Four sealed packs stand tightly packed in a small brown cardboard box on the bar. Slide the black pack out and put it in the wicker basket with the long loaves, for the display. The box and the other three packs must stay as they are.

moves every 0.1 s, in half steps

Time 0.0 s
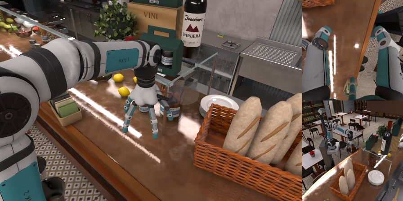C537 R493624390500600500400500494158t500410647i585472647m553573647r447573647l415472647e442542304

R501498498t500501500i498501500m499499500r501499500l502501500
Rt500503500i496501500m497496501r503496501l504501500
Rt500525507i496501501m491487505r509487505l504501501
Rt500525507i495502501m491487505r509487505l505502501
Rt500525506i494502501m491487504r509487504l506502501
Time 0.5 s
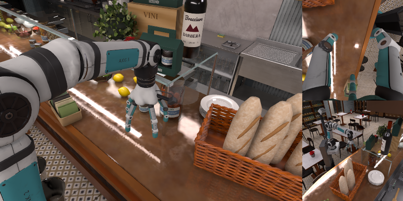C537 R494624390500600500400500494131t500432653i580474648m545562651r455562651l420474648e442542304

Rt500526502m490487503r510487503
Rt500526500i495502500m490487502r510487502l505502500
Rt500526498i495502500m490487501r510487501l505502500
Rt500519497i495502500m490487500r510487500l505502500
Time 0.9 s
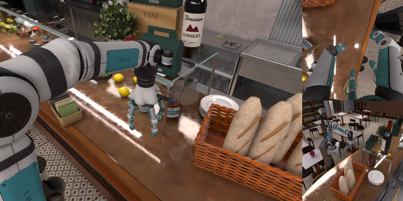C537 R494624390500600500400500494092t500459654i574476648m535549653r465549653l426476648e442542304

Rt500513497i495502500m491487500r509487500l505502500
Rt500510496i495501500m491487499r509487499l505501500
Rt500509495i495501500m491487498r509487498l505501500
Ri495501499m491487497r509487497l505501499
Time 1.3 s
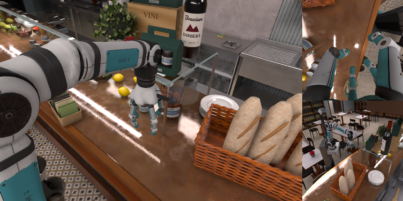C537 R494624390500600500400500494053t500476648i568478648m523532652r477532652l432478648e442542304

Ri496502499m491487496r509487496l504502499
Ri496502499m492488496r508488496l504502499
Ri497501499m494492496r506492496l503501499
hold
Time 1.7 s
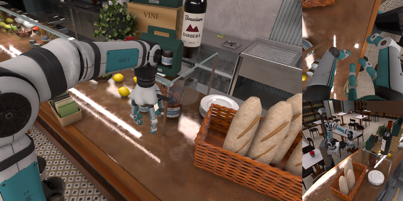C537 R493624390500600500400500494032t500478647i563480647m515520648r485520648l437480647e442542304

R500498496i499500500m498498499r502498499l501500500
hold
hold
hold
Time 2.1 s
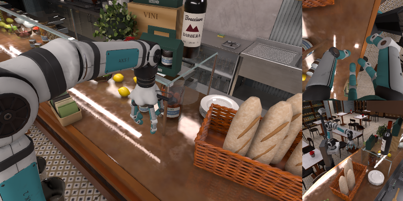C537 R493624389500600500400500494029t500478647i562480647m513518647r487518647l438480647e442542304

R484500511501504498500
R464500525504508498500
R448502534505512496500
R440502540505514496500
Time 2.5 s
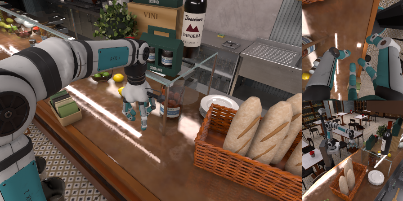C537 R485625396503600502400503501029t500478647i562480647m513518647r487518647l438480647e441542303

R430502548508516495500
R421502555508520495500
R418502557509520496500
R418500557509520496500
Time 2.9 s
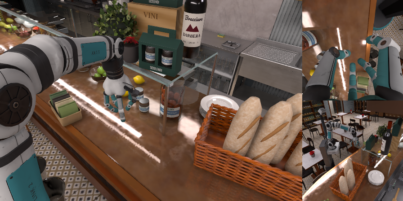C537 R467625408508599507401506516029t500478647i562480647m513518647r487518647l438480647e440543306

R419498555511520497500
R417496554511520497500
R417494554513520498500
R417494554513520498500
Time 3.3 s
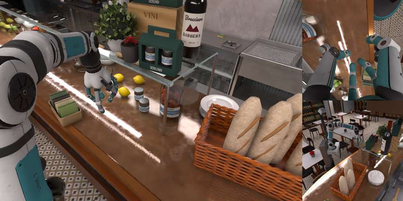C537 R448625421512598514406507532029t500478647i562480647m513518647r487518647l438480647e438543312

R419494555513520498500
R419494555513518498500
R419496555513518498500
R419500555513520498500
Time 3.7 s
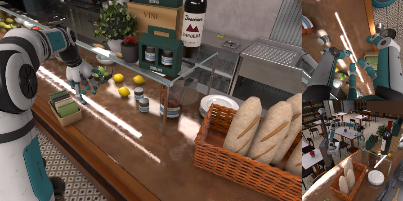C537 R429624435517596520412505546029t500478647i562480647m513518647r487518647l438480647e434546321

R419502555513520498500
R417504554512518500500
R420508554512518500500
R421512555511518497500
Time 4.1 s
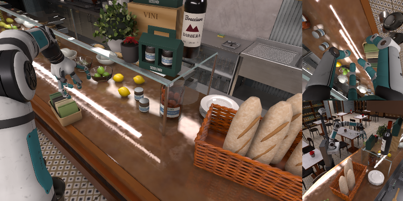C537 R411626448522594525420502560029t500478647i562480647m513518647r487518647l438480647e427551333

R421518555510518499500
R421524555508518498500
R426530555508518498500
R427536554507516497500
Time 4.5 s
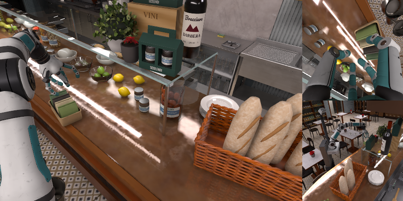C537 R393632461527592527429500570029t500478647i562480647m513518647r487518647l438480647e416562348

R433540548507514497500
R440542543506512499500
R456540534504510498500
R466538524502508497500
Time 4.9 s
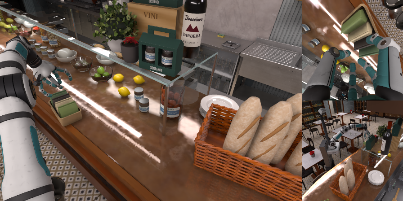C537 R380641470532591526436501577029t500478647i562480647m513518647r487518647l438480647e406579360

R480534513503506499500
R491528506
R500512500
R501502498500500500500
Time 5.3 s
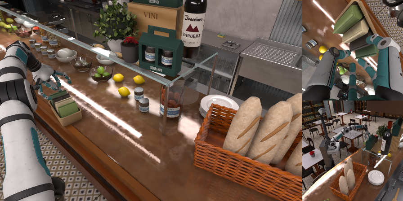C537 R378646472533591526438500578029t500478647i562480647m513518647r487518647l438480647e403585364

hold
hold
hold
hold
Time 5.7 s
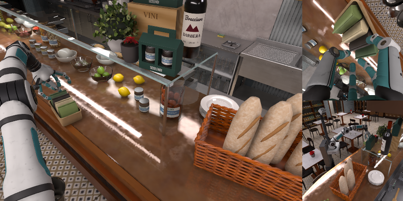C537 R378647472533591526438500578029t500478647i562480647m513518647r487518647l438480647e403586364

R506496494
R508496495
hold
hold
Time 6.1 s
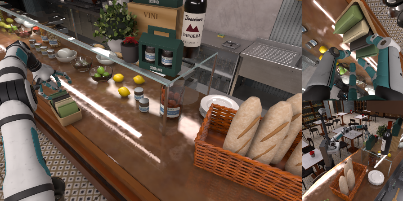C537 R378646472533591526438500578029t500478647i562480647m513518647r487518647l438480647e403585364

hold
R502510497
R504526498
R503536499
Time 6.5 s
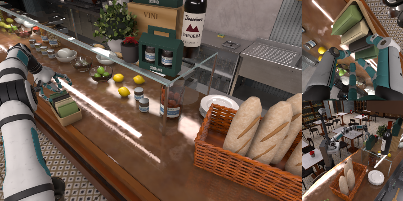C537 R378650472533591526438500578029t500478647i562480647m513518647r487518647l438480647e403586364

R503538499
R503534499
R504530498
R502524497
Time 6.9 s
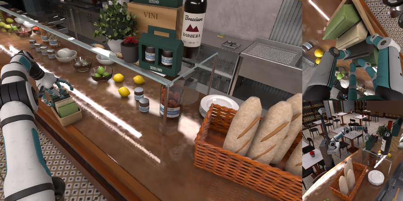C537 R378658473533591526438500578029t500478647i562480647m513518647r487518647l438480647e403588365

R502516497
hold
hold
hold
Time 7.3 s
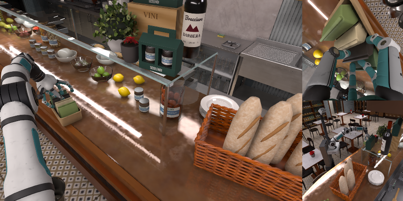C537 R378660473533591526438500578029t500478647i562480647m513518647r487518647l438480647e403588365

R504498498t500511500m496494500r504495500
Rt500512499m495493499r505493499
Rt500513498r505493498
Rt500517493m494491496r506491496
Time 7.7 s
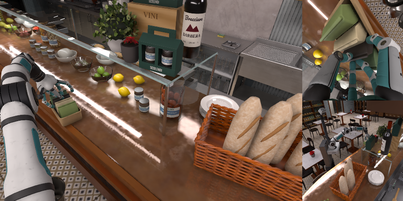C537 R378660473533591526438500578013t500489646i562480647m509515647r491512646l438480647e403588365

Rt500517492m494489494r506491495
Rt500516492r506492496
Rt500517491r506491495
Rt500517490
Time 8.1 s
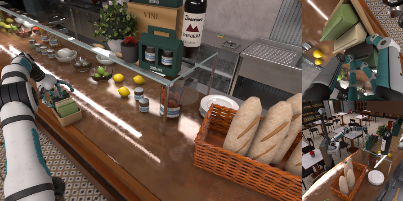C537 R378660473533591526438500578007t500494646i562480647m507515647r494511646l438480647e403588365

hold
Rt500515491r505489494
hold
hold
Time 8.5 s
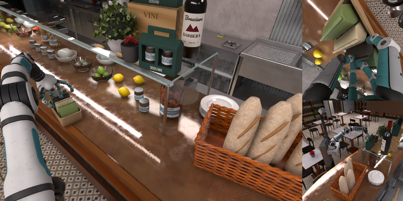C537 R378660473533591526438500578006t500495646i562480647m507514647r494511646l438480647e403588365

R503496495503498502500
R505490496505494503500
R506482494507490504500
R506472494509490505500
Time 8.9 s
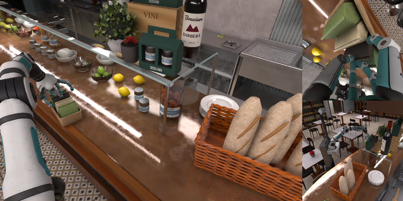C537 R378658472529590532433495575005t500496646i562480647m506513646r494511646l438480647e404583363

R504458493509492505500
R503446495507494504500
R505438496
R504436498
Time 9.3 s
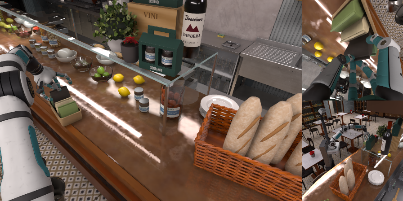C537 R379646472526589536431491572005t500495646i562480647m506513646r494511646l438480647e407576358

R504438498
R502442497
R502446497
R504454498
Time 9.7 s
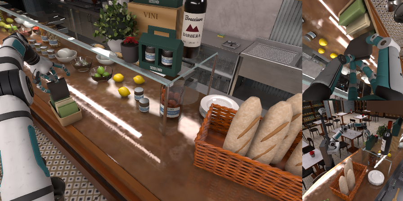C537 R378634472526590536431491572005t500496646i562480647m506513646r494511646l438480647e407574357

R504462498
R504470498
hold
R502494497
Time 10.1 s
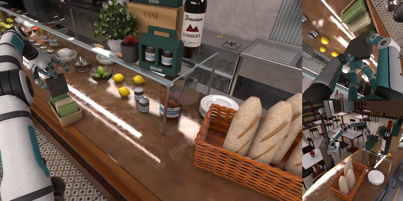C537 R379629472526590536431491572005t500496646i562480647m506513646r494511646l438480647e407575357

hold
hold
R521494489500502500500
R540492480500506500500
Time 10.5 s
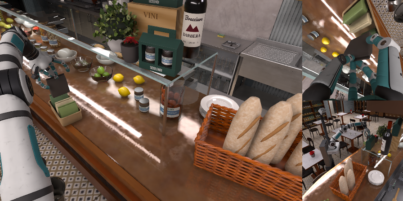C537 R381629471527590536432491573005t500496646i562480647m506513646r494511646l438480647e408573356

R556488471502508501500
R566486466502510501500
R576484460502512501500
R586484457500514500500
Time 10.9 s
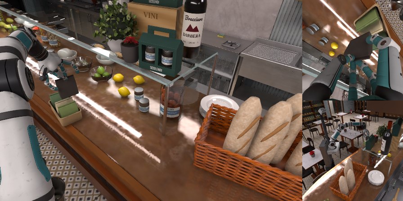C537 R396626464529589535438489578005t500496646i562480647m506513646r494511646l438480647e415563348

R589484451500514500500
R592484451502514501500
R592484451502514501500
R593484449500516500500
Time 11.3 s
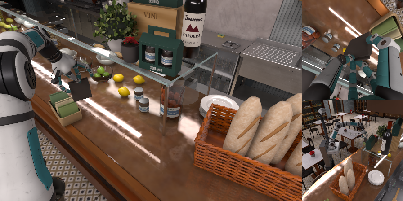C537 R416623453532589533447488584005t500496646i562480647m506513646r494511646l438480647e424553337

R593486449501516498500
R592486451501514498500
R590486450503514499500
R591486448503514499500
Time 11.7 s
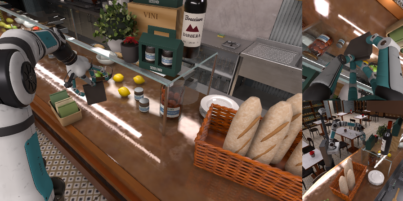C537 R436621442536588531457487589005t500496646i562480647m506513646r494511646l438480647e431547326

R591486448501514498500
R592486451501512498500
R592488451503512499500
R593488449503514499500
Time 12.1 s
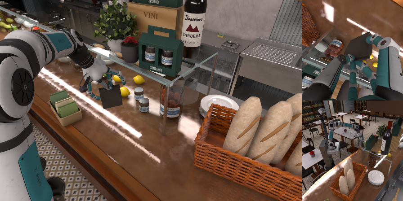C537 R456618431539587529465485593005t500496646i562480647m506513646r494511646l438480647e436544315

R593486449502514497500
R593486452502512497500
R592488454502512497500
R593488456502514497500
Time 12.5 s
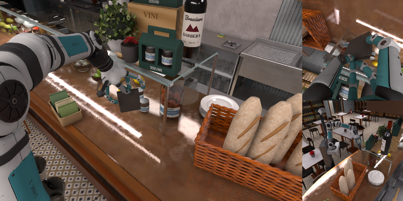C537 R474616422543586527473484595005t500496646i562480647m506513646r494511646l438480647e438543306

R594486459502512497500
R594486462502512497500
R597486466502512497500
R599484469502512497500
